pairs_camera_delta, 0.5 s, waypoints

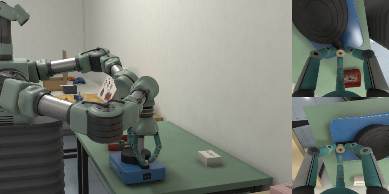R -4 210 1261, 0 99 16, 27 -15 95, 26, tips 0 -21 147, 18 10 146, -19 10 147. L -69 183 1430, 0 99 16, -91 7 -42, 25, tips 0 22 146, 16 -11 146, -17 -11 147. Base. Camera 489, 0 -99 -16

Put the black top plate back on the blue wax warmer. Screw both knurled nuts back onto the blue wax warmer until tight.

R: position x=+0 y=+0 z=-1 rotation rx=+0.3 ry=-74.3 rz=-11.8 grip=+2 thumb thumb_x=+0 thumb_y=-1 thumb_z=+0 index index_x=+2 index_y=+1 index_z=+0 middle middle_x=-1 middle_y=+1 middle_z=+0 | L: position x=+0 y=-1 z=+0 rotation rx=+0.4 ry=-74.4 rz=-11.7 grip=+1 thumb thumb_x=+0 thumb_y=-1 thumb_z=+0 index index_x=+2 index_y=-1 index_z=+0 middle middle_x=-1 middle_y=+0 middle_z=-1 | base forward=+0 left=+0 turn_left=+0.0
